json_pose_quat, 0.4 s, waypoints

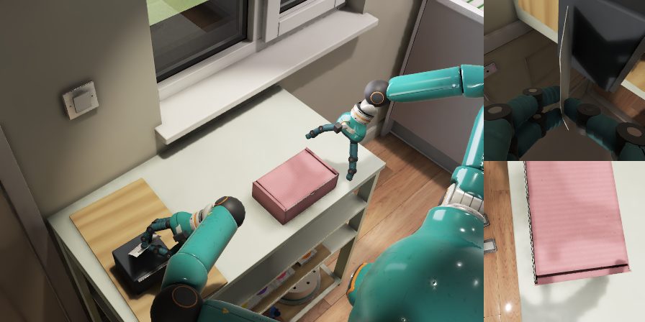R 441 -341 132, 25 38 -89, 95 -28 15, 126, tips 0 -85 139, 12 84 141, -12 84 140. L 614 207 172, 65 46 -61, -73 16 -66, 0, tips 0 7 144, 12 -9 147, -12 -5 146. Base. Camera 49 628 1242, 39 -54 -75, -79 -61 2
{"right": {"position": [0.441, -0.341, 0.132], "rotation": [0.073, -0.769, -0.596, -0.221], "gripper": 0.126, "thumb": [0.000, -0.085, 0.139], "index": [0.012, 0.084, 0.141], "middle": [-0.012, 0.084, 0.140]}, "left": {"position": [0.614, 0.207, 0.172], "rotation": [0.436, -0.642, 0.625, -0.082], "gripper": 0.000, "thumb": [0.000, 0.007, 0.144], "index": [0.012, -0.009, 0.147], "middle": [-0.012, -0.005, 0.146]}, "base": [0.000, 0.000, 0.000]}

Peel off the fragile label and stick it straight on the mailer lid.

{"right": {"thumb": [0.000, -0.086, 0.139]}, "left": {"position": [0.620, 0.206, 0.188], "rotation": [0.437, -0.642, 0.625, -0.082], "thumb": [0.000, 0.003, 0.143], "index": [0.012, -0.006, 0.144], "middle": [-0.012, -0.001, 0.144]}}
